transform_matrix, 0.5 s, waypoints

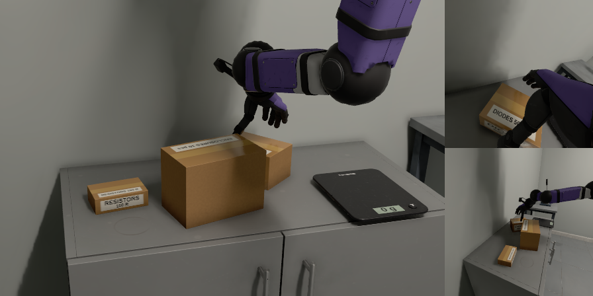R 524 30 113, 23 19 -95, 64 -77 0, 93, tips 15 -22 116, 21 116 111, 4 118 115, -13 117 112, -29 113 90. Camera -645 436 559, 89 -26 -37, -27 -96 2
matrix: 0.732 0.640 0.234 0.524 0.610 -0.768 0.194 0.030 0.304 0.000 -0.953 0.113; gripper: 0.093; thumb: 0.015 -0.022 0.116; index: 0.021 0.116 0.111; middle: 0.004 0.118 0.115; ring: -0.013 0.117 0.112; little: -0.029 0.113 0.090

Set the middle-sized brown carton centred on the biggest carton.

matrix: 0.721 0.653 0.230 0.516 0.622 -0.757 0.198 0.026 0.304 0.000 -0.953 0.079; thumb: 0.015 -0.017 0.118; index: 0.021 0.105 0.118; middle: 0.004 0.108 0.122; ring: -0.013 0.108 0.118; little: -0.028 0.103 0.097
